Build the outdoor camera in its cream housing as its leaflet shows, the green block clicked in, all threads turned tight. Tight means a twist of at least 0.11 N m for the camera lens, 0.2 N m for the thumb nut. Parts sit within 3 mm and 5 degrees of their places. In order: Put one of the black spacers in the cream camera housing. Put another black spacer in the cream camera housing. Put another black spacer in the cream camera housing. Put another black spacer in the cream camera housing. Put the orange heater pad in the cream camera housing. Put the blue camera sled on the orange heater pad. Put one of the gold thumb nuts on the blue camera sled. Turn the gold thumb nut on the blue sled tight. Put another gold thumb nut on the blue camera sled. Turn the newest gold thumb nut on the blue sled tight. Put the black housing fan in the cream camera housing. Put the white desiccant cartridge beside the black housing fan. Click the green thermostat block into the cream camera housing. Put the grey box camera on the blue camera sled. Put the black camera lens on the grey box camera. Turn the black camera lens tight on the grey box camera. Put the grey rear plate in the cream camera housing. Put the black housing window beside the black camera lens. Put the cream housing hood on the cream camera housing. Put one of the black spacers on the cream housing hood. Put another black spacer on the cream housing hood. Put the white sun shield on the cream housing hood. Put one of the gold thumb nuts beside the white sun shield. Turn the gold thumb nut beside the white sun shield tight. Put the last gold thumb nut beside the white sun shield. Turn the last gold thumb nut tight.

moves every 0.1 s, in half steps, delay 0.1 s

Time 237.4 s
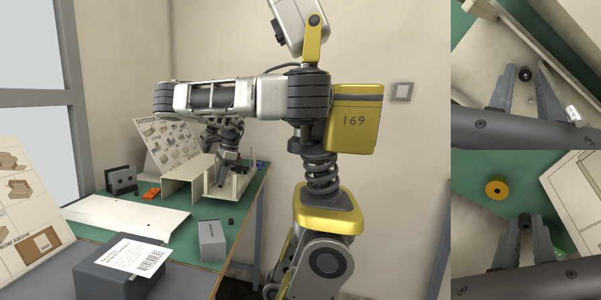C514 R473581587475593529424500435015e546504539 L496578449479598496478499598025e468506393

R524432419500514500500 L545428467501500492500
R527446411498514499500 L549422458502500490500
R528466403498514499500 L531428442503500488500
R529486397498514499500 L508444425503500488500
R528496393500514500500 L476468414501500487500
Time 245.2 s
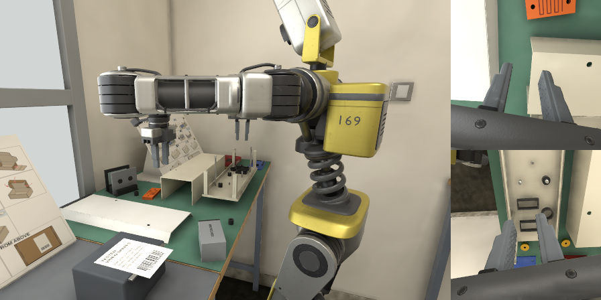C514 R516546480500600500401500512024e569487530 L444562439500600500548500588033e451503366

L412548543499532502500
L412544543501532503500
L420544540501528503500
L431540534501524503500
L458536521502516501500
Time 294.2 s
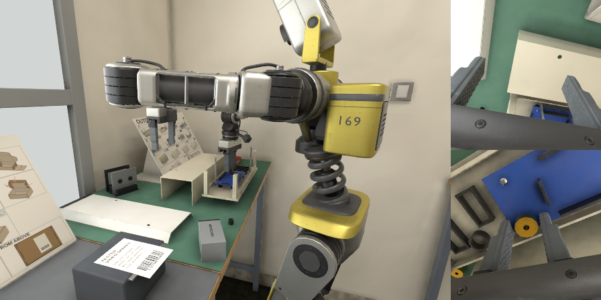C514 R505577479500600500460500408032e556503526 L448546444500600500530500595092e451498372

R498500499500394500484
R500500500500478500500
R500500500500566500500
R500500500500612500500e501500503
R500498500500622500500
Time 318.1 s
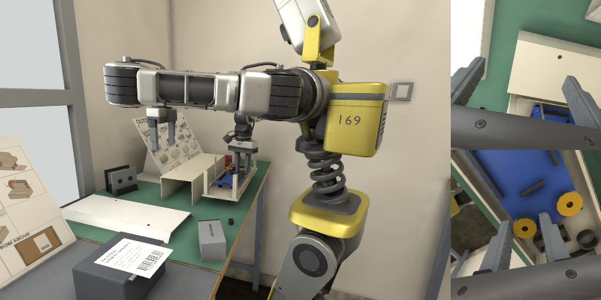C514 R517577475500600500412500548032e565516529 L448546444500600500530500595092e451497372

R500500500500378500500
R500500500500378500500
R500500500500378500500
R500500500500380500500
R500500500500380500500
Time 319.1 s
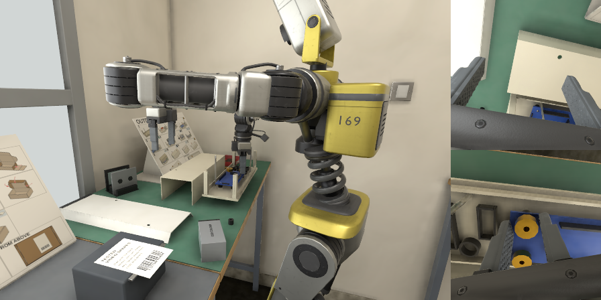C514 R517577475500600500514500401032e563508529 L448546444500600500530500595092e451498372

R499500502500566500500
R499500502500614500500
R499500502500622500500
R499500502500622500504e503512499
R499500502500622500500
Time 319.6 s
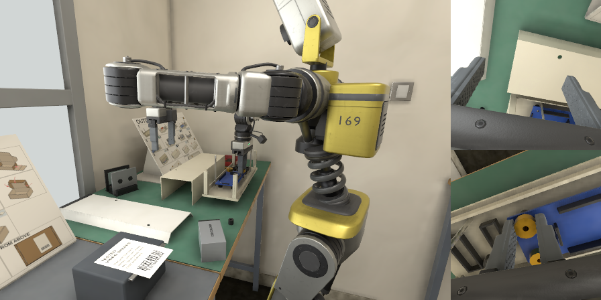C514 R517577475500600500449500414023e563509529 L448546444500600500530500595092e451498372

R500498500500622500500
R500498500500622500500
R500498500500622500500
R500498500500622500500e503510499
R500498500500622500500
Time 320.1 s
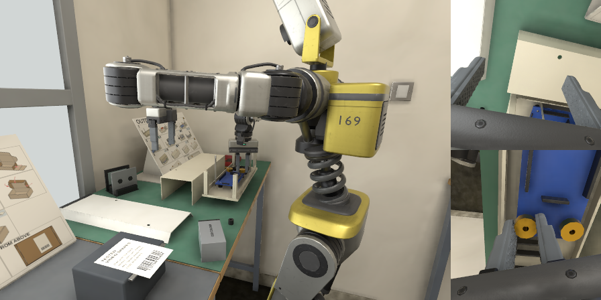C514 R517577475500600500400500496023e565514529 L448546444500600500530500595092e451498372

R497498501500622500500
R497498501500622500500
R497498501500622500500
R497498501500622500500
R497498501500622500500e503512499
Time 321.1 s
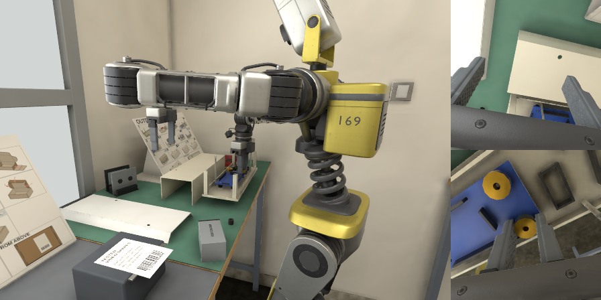C514 R518577475500600500566500575023e567523528 L448546444500600500530500596092e451498372

R498498504500622500500
R498498504502622501500
R498498504502614501500e502514494
R498498504502572501500
hold
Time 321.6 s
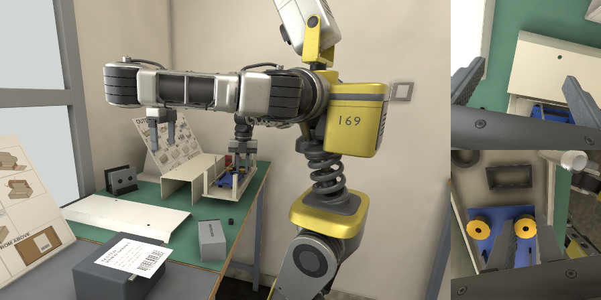C514 R517577475500600499598500480023e568528526 L448545444500600500530500595092e451498372

R498498504502504501500
hold
R499498502500492500510
R499498502500450500509
R500500500502406501500
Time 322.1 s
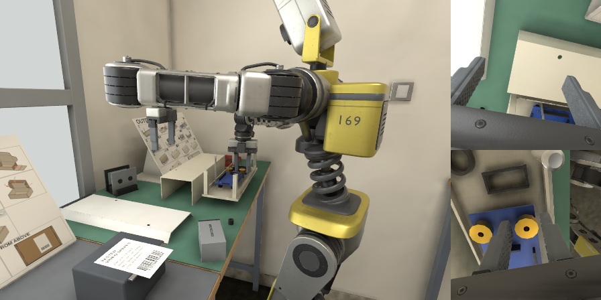C514 R517577475500600499598500481033e568529526 L448546444500600500530500595092e451498372

R500500500502382501500
R500500500500378500500
R502500501501378498500
R500500500500378500500
R501500498500378500500e493474506
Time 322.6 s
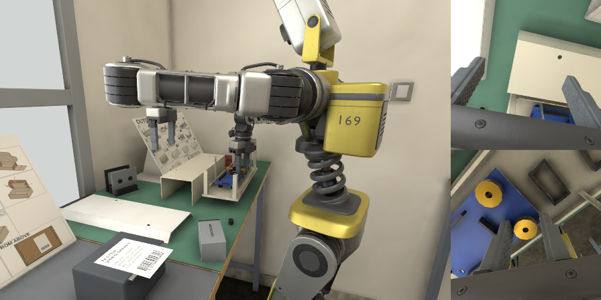C514 R517577475500600500564500576032e567524527 L448546444500600500530500595092e451498372

R500500500500380500500
R500498500500380500500
R500500500500378500500
R500500500500378500500
R500500500500378500500
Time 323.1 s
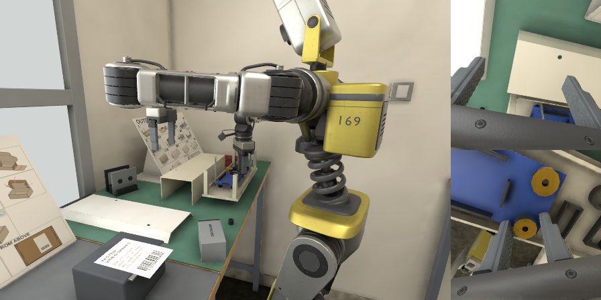C514 R517577475500600500460500592032e566518529 L448546444500600500530500595092e451498372

R500500500500378500500
R500500500500378500500
R500500500501378498500e493478501
R500500500500378500500
R500500500500380500500
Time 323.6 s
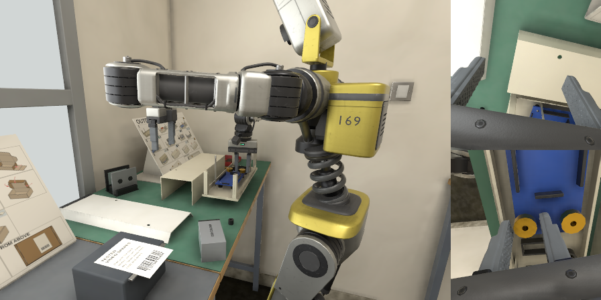C514 R517577475500600500400500505032e564514529 L448545444500600500530500595092e451498372

R500500500500380500500
R500498500501378498500
R500500500501378498500
R500500500500378500500
R500500500498378499500
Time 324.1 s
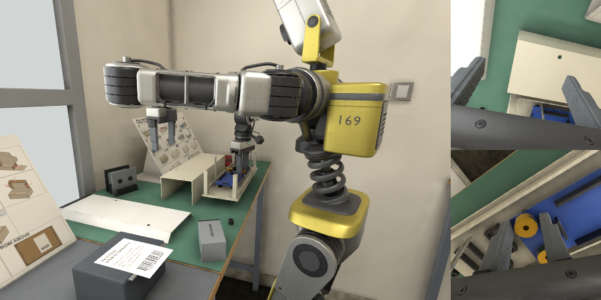C514 R517577475500600500451500413032e563510529 L448546444500600500530500595092e451498372

R500500500500378500500e496480500
R500500500500396500484
R500500500500478500500
R500500500500566500500
R499500502500612500500
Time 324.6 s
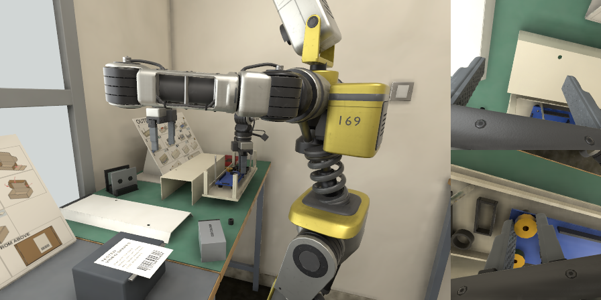C514 R517577475500600500512500401025e563507529 L448546444500600500530500595092e451498372

R499500502500622500500
R499500502500622500500
R499500502500622500500e501508498
R499500502500622500500
R499500502500622500500
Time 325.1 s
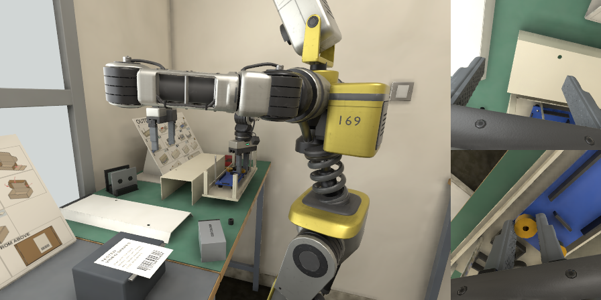C514 R517577475500600500424500435025e564510529 L448545444500600500530500595092e451498372

R499500502500622500500
R499500502500622500500
R499498502500622500500
R499498502500622500500
R499498502500622500500
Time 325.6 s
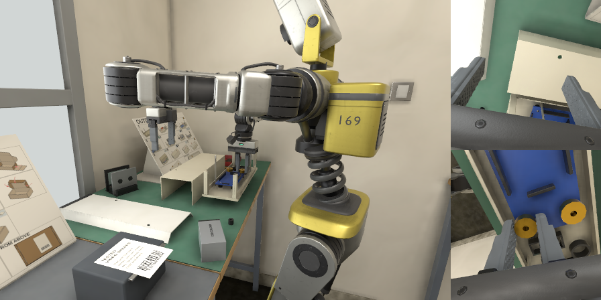C514 R517577475500600500413500550025e565515529 L448546444500600500530500595092e451498372

R499498502500622500500e501508498
R499498502500622500500
R497498501500622500500
R497498501500622500500
R499498502500620500500
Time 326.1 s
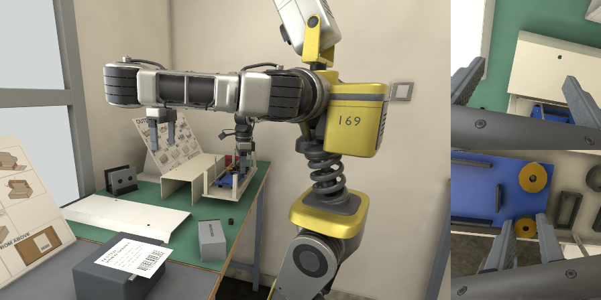C514 R517577475500600500506500600025e566519528 L448546444500600500530500595092e451498372

R499498502500620500500
R499498502500622500500
R499498502500622500500
R499498502500622500500
R499498502500622500500e504516495
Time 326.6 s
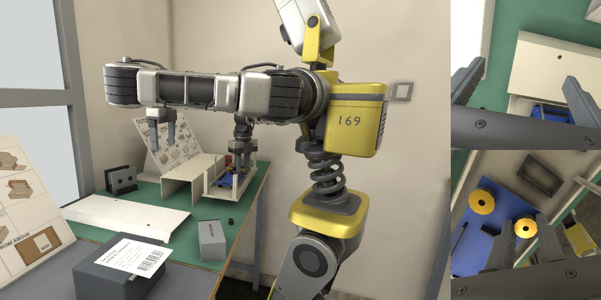C514 R517577475500600500592500540025e567525527 L448546444500600500530500595092e451498372

R499498502502614501500
R499498502502572501500
R499498502500528500500
hold
hold
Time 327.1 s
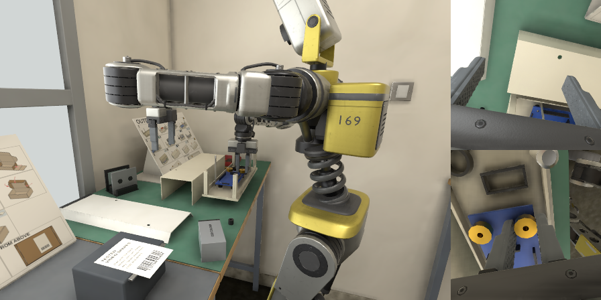C514 R517577475500600500597500475025e568529526 L448546444500600500530500595092e451498372

R499498502500450500510
R499498502500400500507
R500498500500378500500
R500500500500378500500
R500500500500378500500e493474506
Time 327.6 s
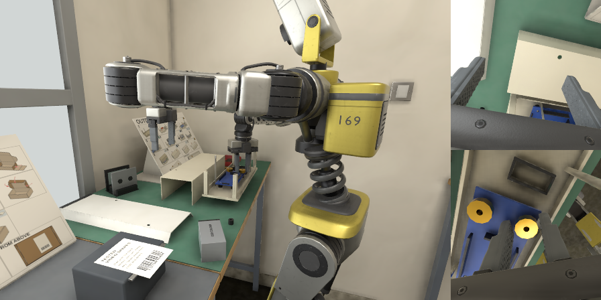C514 R517577475500600500591500541032e567526527 L448546444500600500530500595092e451498372

R500500500500378500500
R500500500500378500500
R500500500500380500500
R500500500500380500500
R500500500500378500500
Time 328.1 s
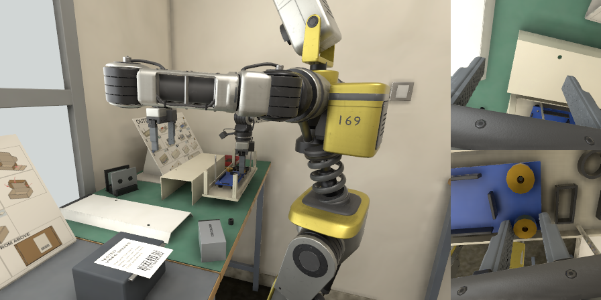C514 R517577475500600500504500600032e566520528 L448546444500600500530500595092e451498372

R501500498500378500500
R500498500500378500500e496474505
R500500500500378500500
R500500500500378500500
R501500498498378499500
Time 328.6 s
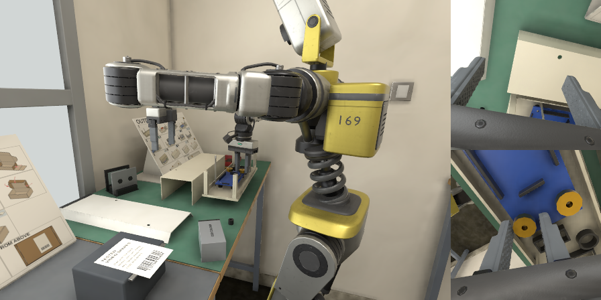C514 R517577475500600500412500548032e565515529 L448546444500600500530500595092e451498372

R500500500501378498500
R499500502500380500500
R500500500500380500500
R500500500500378500500
R500500500500378500500
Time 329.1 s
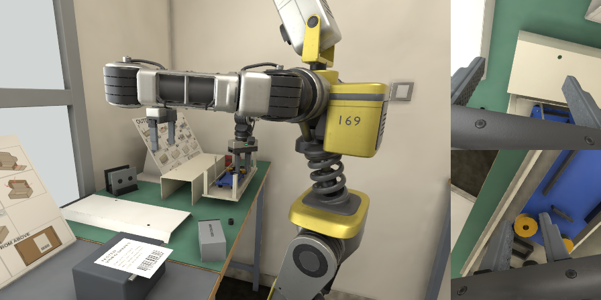C514 R517577475500600500418500443032e564511529 L448546444500600500530500595092e451498372

R500500500500378500500e496480500
R500500500500378500500
R500498500500378500500
R500500500501396498484
R500500500500478500500
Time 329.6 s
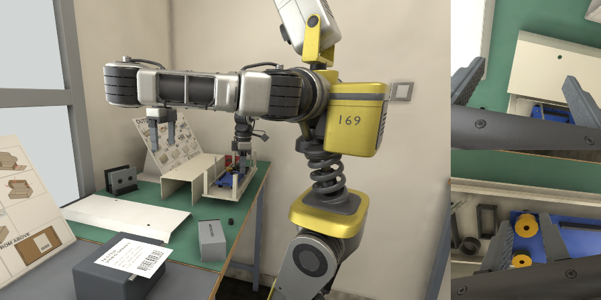C514 R517577475500600500514500401029e563507529 L448546444500600500530500595092e451497372

R499500502500566500500
R499500502500612500500
R499500502500622500500e501510498
R499500502500622500504
R499500502500622500500
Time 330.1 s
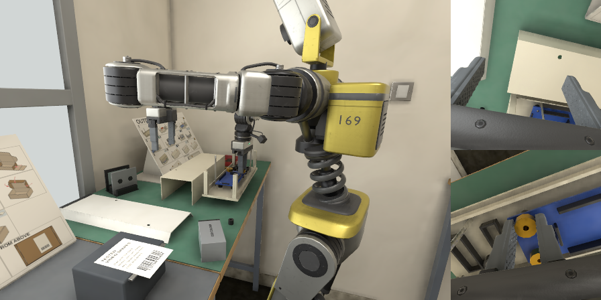C514 R517577475500600500449500414023e563509529 L448546444500600500530500595092e451498372

R499500502500622500500
R499500502500622500500
R499500502500622500500
R499500502500622500500e503512499
R499500502500622500500
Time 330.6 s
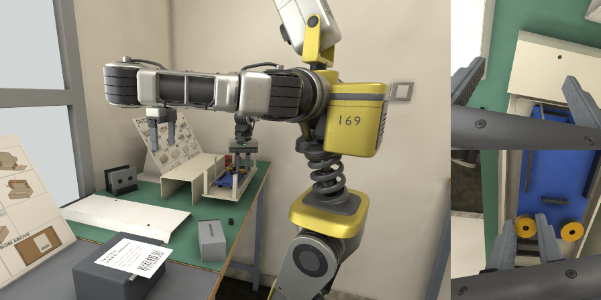C514 R517577475500600500400500507023e564513529 L448546444500600500530500595092e451498372

R499500502500622500500
R499500502500622500500
R499500502500622500500
R499500502500622500500
R499500502500622500500e502512496
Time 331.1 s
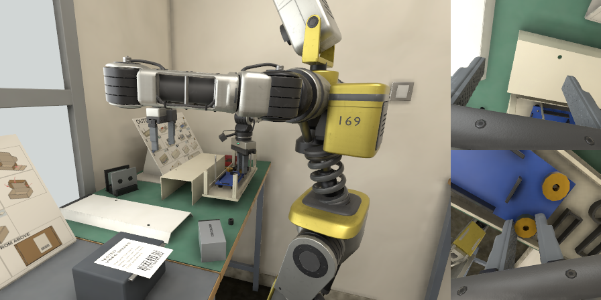C514 R517577475500600500462500593023e566518529 L448546444500600500530500595092e451498372

R499500502500622500500
R499500502500620500500
R499500502500620500500
R499500502500622500500
R499500502500622500500
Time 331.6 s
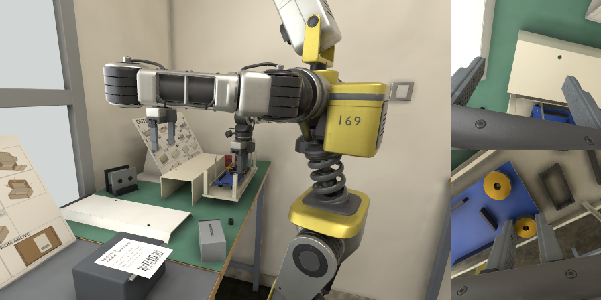C514 R517577475500600500566500575023e567522528 L448546444500600500530500595092e451498372

R499500502500622500500e503514497
R499498502500622500500
R499498502500614500500
R499498502500572500500
R499498502500528500500
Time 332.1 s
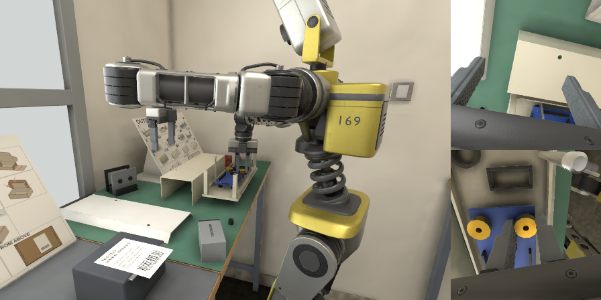C514 R517577475500600500598500481023e568527526 L448546444500600500530500595092e451498372

hold
hold
R499498502500456500510
R499498502500412500509
R500500500500392500500
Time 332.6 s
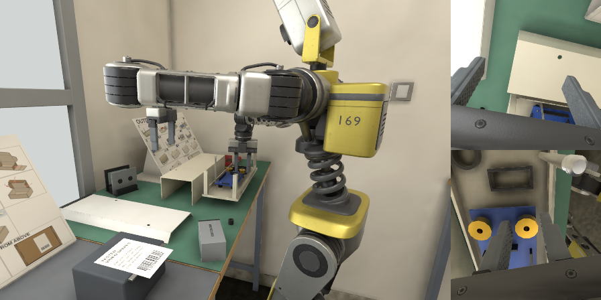C514 R517577475500600500600500497033e568527526 L448546444500600500530500595092e451498372

R501502498500390500500
R499500497500388500500
R501500498500388500500
R500500500500388500500
R500500500500388500500e494476504
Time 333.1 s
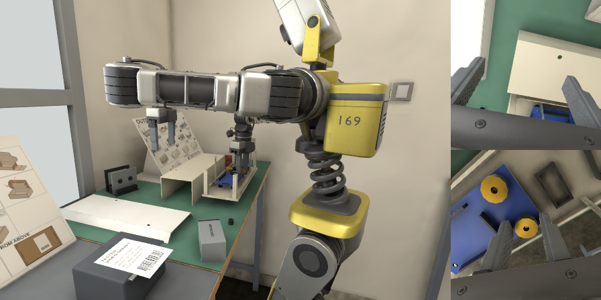C514 R517577475500600500556500583032e567523528 L448546444500600500530500595092e451498372

R500500500500390500500
R500500500500390500500
R500500500500388500500
R500498500500388500500
R500500500501390498500
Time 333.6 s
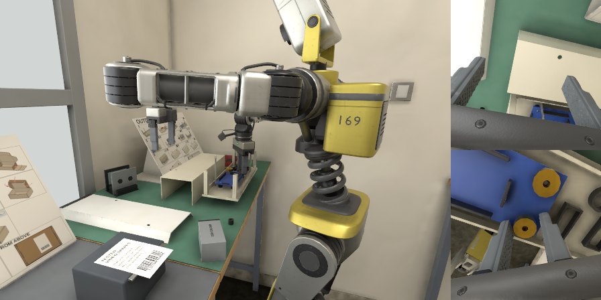C514 R517577475500600500459500591032e566518529 L448546444500600500530500595092e451498372

R500500500500404500484
R500500500500476500500
R502500501500554500500
R499500502500596500500e503510499
R497500501500604500500
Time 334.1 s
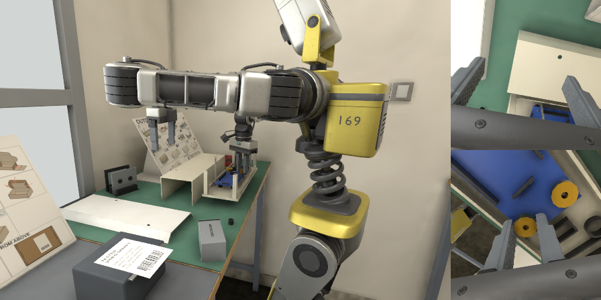C514 R518577475500600500440500580025e565517529 L448546444500600500530500595092e451498372

R497500501500604500500
R497500501500604500500
R497500501502606501500
R499500502502606501500
R499500502500606500500e504510500
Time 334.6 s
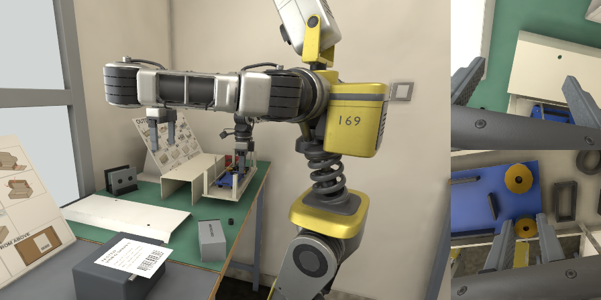C514 R517577475500600500529500596026e566521528 L448546444500600500530500595092e451498372

R500500500500598500500
R500500500500562500500
R500500500500526500500
hold
hold
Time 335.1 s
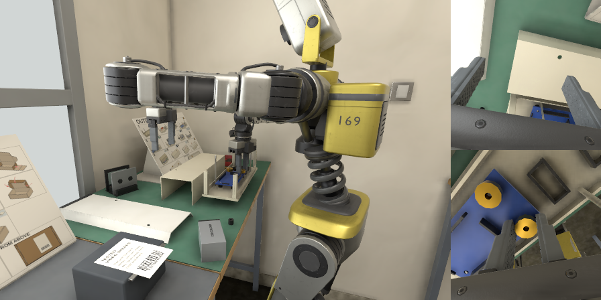C514 R517577475500600500575500566025e567523528 L448546444500600500530500595092e451498372

R500500500500530500500
R500500500500554500500
R501500498500544500500
hold
R500500500
